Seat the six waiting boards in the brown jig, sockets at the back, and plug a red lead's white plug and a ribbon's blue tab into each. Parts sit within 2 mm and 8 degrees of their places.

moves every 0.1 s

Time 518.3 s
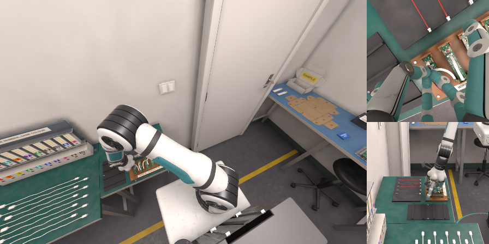C550 R411718334494597525544525414000t500494642i589471645m506506643r494505643l410470645e462568302

R500500499
hold
R501498499
hold
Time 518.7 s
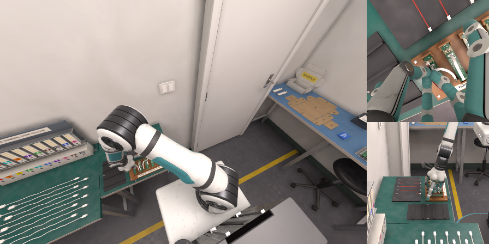C550 R410718334494597525544525414000t500494642i589471645m506506643r494505643l410470645e462568302

hold
hold
hold
R501499501497501499500
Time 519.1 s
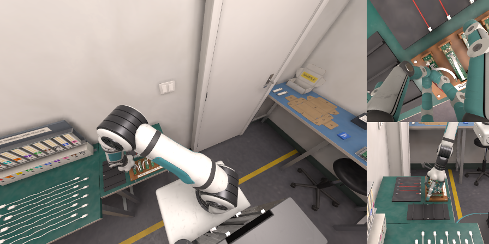C550 R410718334494597525544525414000t500494642i589471645m506506643r494505643l410470645e462568302

R501498503493500497500
R501497504491500497500
R501497503491500497500
R500496503492499497500
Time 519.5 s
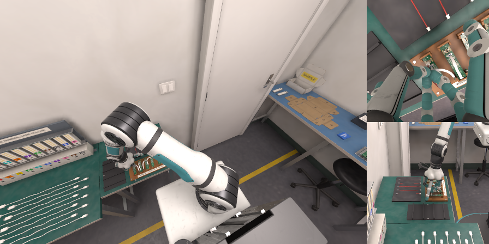C550 R410717335499599514544513411000t500494642i589471645m506506643r494505643l410470645e463569306

R500497503492499498500
R501498503495500499500
R502499503
hold
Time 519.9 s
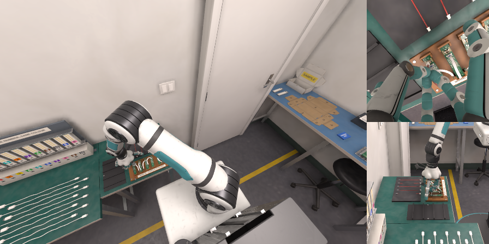C550 R410717336501600506545505411000t500494642i589471645m506506643r494505643l410470645e463570308

R502499500
hold
hold
hold
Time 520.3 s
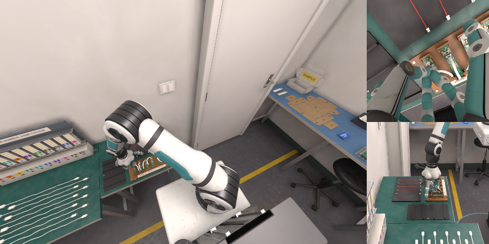C550 R410717336501600506545505411000t500494642i589471645m506506643r494505643l410470645e463570309

R502499499501500501500
R502500498502501501500
R501501498502501502500
R501501498502501502500
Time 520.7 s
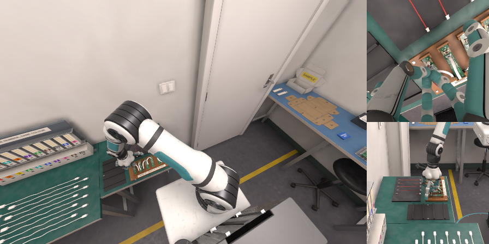C550 R410717336499600508544508411000t500494642i589471645m506506643r494505643l410470645e463570308

R502500497
hold
R501499498
R500499498
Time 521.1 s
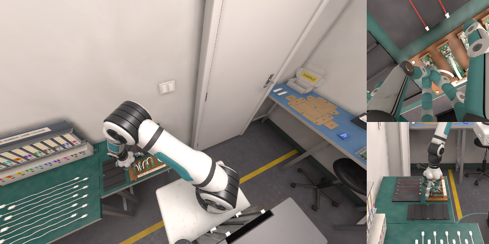C550 R411718335499600509544509410000t500494642i589471645m506506643r494505643l410470645e463570307

R500500498
R500500498
hold
hold
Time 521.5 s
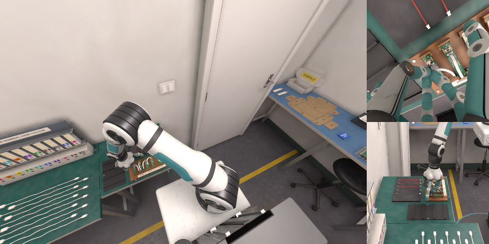C550 R410718335499600509544509410000t500494642i589471645m506506643r494505643l410470645e463570307

hold
hold
R501499501498500499500
R500498501496499498500
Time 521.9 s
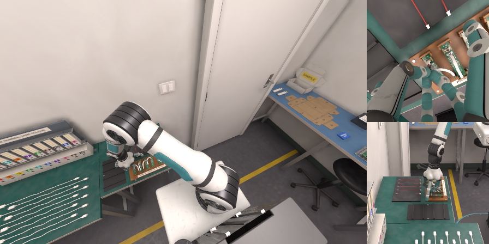C550 R410718335499600509544508410000t500494642i589471645m506506643r494505643l410470645e463570308

R500499502496499498500
R500499502496499498500
R500499501495499498500
R500498502495499498500
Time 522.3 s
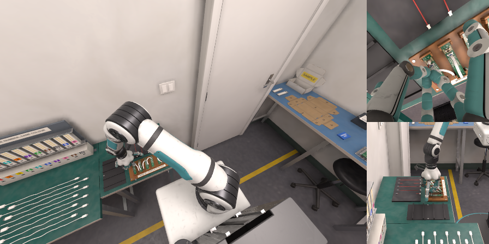C550 R410718335502600502545501411000t500494642i589471645m506506643r494505643l410470645e463572310

R500499502496499498500
R500499501496498498500
R500498501495498497500
R500498502495499497500
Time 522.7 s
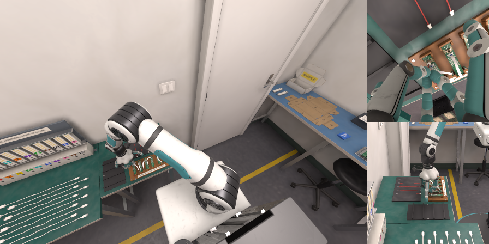C550 R409718336507600494547492412000t500494642i589471645m506506643r494505643l410470645e462575312

R500499502496500498500
R501499501496499498500
R501499501497498498500
R501500501498497499500
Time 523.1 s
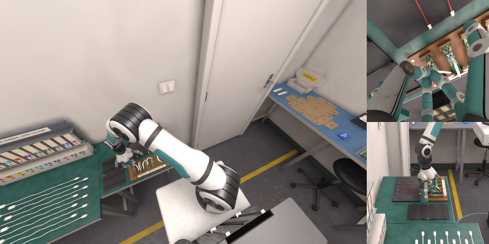C550 R409718337510599489548485414000t500494642i589471645m506506643r494505643l410470645e461578314

R501500500499497500500
R502500500499497500500
R502499500500498502500
R503499500501499504500
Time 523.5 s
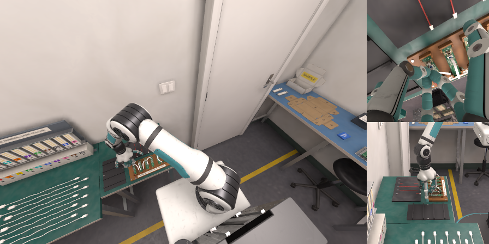C550 R409718337510599488552484416000t500494642i589471645m506506643r494505643l410470645e462578314

R503498499501499504500
R503499499501499504500
R503499500501499504500
R503499500501499504500
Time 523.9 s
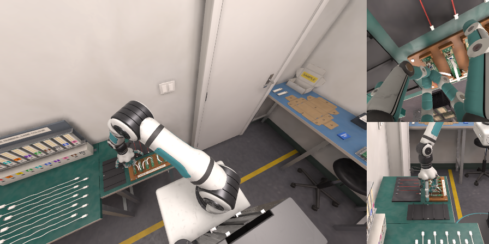C550 R410718337505599489554488417000t500494642i589471645m506506643r494505643l410470645e463575314

R504499499501500504500
R503499499501500505500
R503499499501499505500
R503499500500500504500
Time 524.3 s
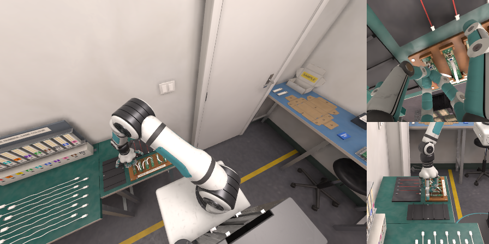C550 R410718337498600490555493417000t500494642i589471645m506506643r494505643l410470645e465573314

R503499500500500503500
R503499500500500503500
hold
R501499500500500501500
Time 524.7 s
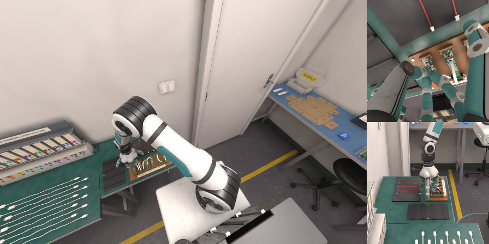C550 R411718337494599490556496417000t500494642i589471645m506506643r494505643l410470645e466572315

hold
hold
R502500499
hold
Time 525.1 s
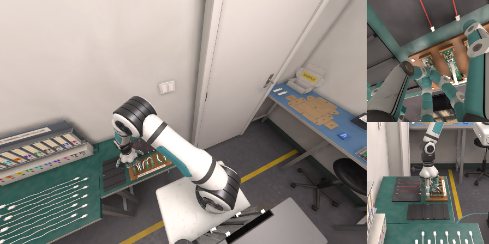C550 R411718337493599490556496417000t500494642i589471645m506506643r494505643l410470645e466572315

R501499500t500498501i507498497m499501500r501501500l494498497
R500498501t500491503i513496493m502506502r497507502l484495490
R499498502t500487504i517495489m505510503r495511503l484495489
R499498502t500494503i513496491m502506502r498507502l488496491
